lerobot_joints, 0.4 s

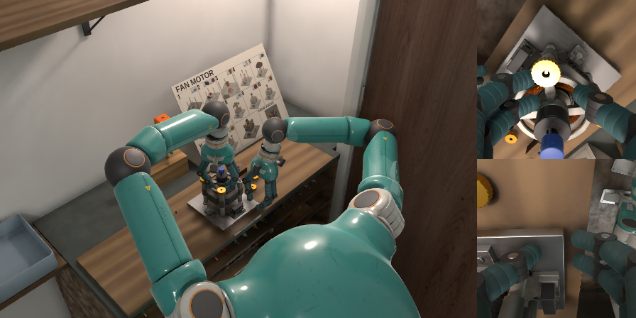R joints 90 75 -51 118 100 -82 -128, 448 -161 42, -3 28 -96, -98 -20 -3, 26, tips 0 -22 145, 12 21 146, -12 22 147. L joints 144 34 -96 83 -60 81 122, 485 -59 133, 0 0 -100, 67 74 0, 30, tips 0 23 145, 12 -26 147, -12 -22 146. Torso joints 369. Base. Camera -371 441 1046, 64 -42 -64, -56 -83 -1
{"right_j1.pos": 89.6, "right_j2.pos": 74.8, "right_j3.pos": -51.4, "right_j4.pos": 118.2, "right_j5.pos": 100.0, "right_j6.pos": -82.3, "right_j7.pos": -127.7, "right_grip.pos": 21, "right_thumb_x.pos": 0.0, "right_thumb_y.pos": -21.8, "right_thumb_z.pos": 145.1, "right_index_x.pos": 11.5, "right_index_y.pos": 20.9, "right_index_z.pos": 146.5, "right_middle_x.pos": -11.5, "right_middle_y.pos": 21.6, "right_middle_z.pos": 146.7, "left_j1.pos": 143.5, "left_j2.pos": 33.9, "left_j3.pos": -95.7, "left_j4.pos": 82.9, "left_j5.pos": -60.3, "left_j6.pos": 80.6, "left_j7.pos": 121.5, "left_grip.pos": 24, "left_thumb_x.pos": 0.0, "left_thumb_y.pos": 22.9, "left_thumb_z.pos": 145.3, "left_index_x.pos": 11.5, "left_index_y.pos": -26.0, "left_index_z.pos": 147.5, "left_middle_x.pos": -11.5, "left_middle_y.pos": -21.9, "left_middle_z.pos": 146.4, "t1.pos": 369.0, "forward.pos": 0.0, "left.pos": 0.0, "turn_left.pos": 0.0}

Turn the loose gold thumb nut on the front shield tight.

{"right_j1.pos": 89.0, "right_j2.pos": 74.2, "right_j3.pos": -52.4, "right_j4.pos": 117.1, "right_j5.pos": 99.9, "right_j6.pos": -82.7, "right_j7.pos": -128.2, "right_grip.pos": 26, "right_thumb_x.pos": 0.0, "right_thumb_y.pos": -28.6, "right_thumb_z.pos": 147.3, "right_index_x.pos": 11.5, "right_index_y.pos": 21.0, "right_index_z.pos": 146.4, "right_middle_x.pos": -11.5, "right_middle_y.pos": 21.5, "right_middle_z.pos": 146.7, "left_j1.pos": 145.0, "left_j2.pos": 35.0, "left_j3.pos": -95.1, "left_j4.pos": 89.9, "left_j5.pos": -60.2, "left_j6.pos": 79.0, "left_j7.pos": 127.2, "left_grip.pos": 21, "left_thumb_x.pos": 0.0, "left_thumb_y.pos": 22.5, "left_thumb_z.pos": 145.3, "left_index_x.pos": 11.5, "left_index_y.pos": -21.0, "left_index_z.pos": 146.5, "left_middle_x.pos": -11.5, "left_middle_y.pos": -21.7, "left_middle_z.pos": 146.1, "t1.pos": 368.6, "forward.pos": 0.0, "left.pos": 0.0, "turn_left.pos": 0.0}
